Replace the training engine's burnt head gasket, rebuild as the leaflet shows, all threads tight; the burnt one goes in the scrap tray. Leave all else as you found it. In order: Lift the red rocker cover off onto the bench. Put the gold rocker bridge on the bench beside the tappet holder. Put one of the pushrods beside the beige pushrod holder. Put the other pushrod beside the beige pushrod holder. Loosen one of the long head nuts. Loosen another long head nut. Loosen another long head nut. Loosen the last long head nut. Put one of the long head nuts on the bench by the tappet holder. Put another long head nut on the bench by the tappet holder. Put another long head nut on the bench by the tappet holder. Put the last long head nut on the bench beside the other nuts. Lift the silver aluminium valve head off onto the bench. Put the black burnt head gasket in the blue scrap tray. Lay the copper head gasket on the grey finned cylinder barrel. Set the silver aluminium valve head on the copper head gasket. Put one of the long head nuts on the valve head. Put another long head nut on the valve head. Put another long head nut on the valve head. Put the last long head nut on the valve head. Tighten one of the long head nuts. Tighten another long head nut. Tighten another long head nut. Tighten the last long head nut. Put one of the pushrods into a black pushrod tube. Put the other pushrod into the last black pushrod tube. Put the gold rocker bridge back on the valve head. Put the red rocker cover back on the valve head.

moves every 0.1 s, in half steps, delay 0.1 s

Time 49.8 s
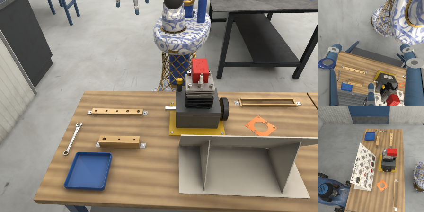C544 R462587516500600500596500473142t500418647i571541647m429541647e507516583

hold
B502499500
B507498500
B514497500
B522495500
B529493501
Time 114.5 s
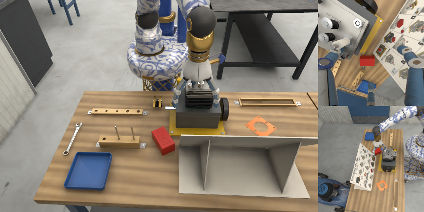C544 R519619387500600500494500400136t500422646i565538647m435538647e495532461

R469500470t500503501
R470498466t500508503
R478498469t500515505
R500500481t500520507
R519502503t500512503
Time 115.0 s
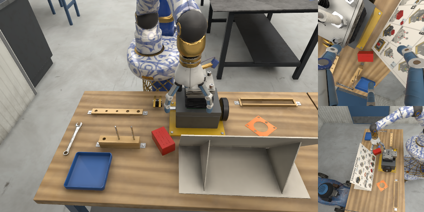C544 R513619381500600501495501400136t500423646i565538647m435538647e493535457

R527498520t500501500
R531498530t500496499
R525500531
R516502530t500489498
R496500517t500486497
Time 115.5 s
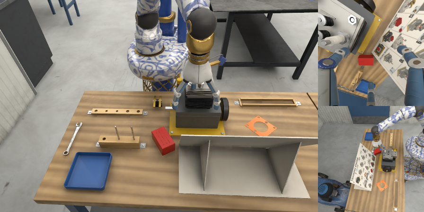C544 R520619386500600500494500400130t500432649i565538647m435538647e495533460

R482498498t500492497
R473500480t500499499
R469500470t500503501e499514483
R470498466t500508503
R480498468t500515505
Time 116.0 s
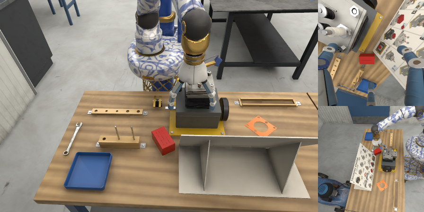C544 R515619384500600501494501400142t500411642i565538647m435538647e494533459

R502502482t500520506
R519502503
R527498520t500501500
R529498529t500496499
R524500533t500494499
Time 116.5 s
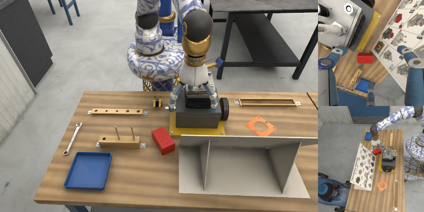C544 R518619384500600500494500400128t500434648i565538647m435538647e495534459

R518500531t500489498
R505500522t500486497
Rt500492498
R500500500t500499500
Rt500502501
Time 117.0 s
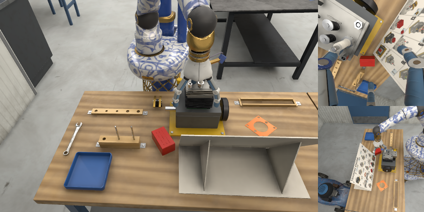C544 R520619388500600500494500400137t500421646i565538647m435538647e496532462

R498500499t500503501
R492500495
R482500488
R474500478
R469500470t500502500
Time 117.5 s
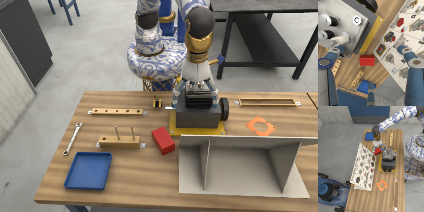C544 R518619387500600500494500400137t500421646i565538647m435538647e495533461

R467500466
R474498466t500514504
R497500479t500522507
R520502499t500520506
R528500523t500503501
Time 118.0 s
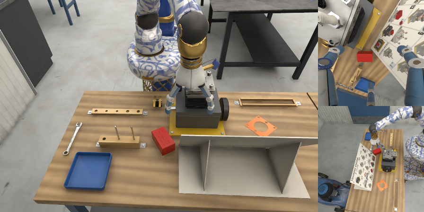C544 R514619381500600501494501400133t500427647i565538647m435538647e494536457

R530498531t500496499
R525498531t500493499
R516500530t500488498
R496500517t500487497
R482498495
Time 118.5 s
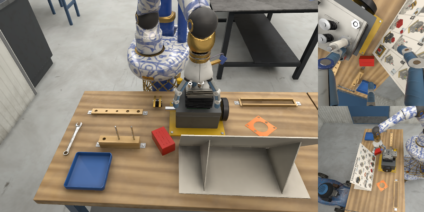C544 R520619388500600500494500400134t500425647i565538647m435538647e496533461

R472500477t500500499
R469500470t500503501
R469498468t500508503
R479498467t500515505
R499502480t500521507
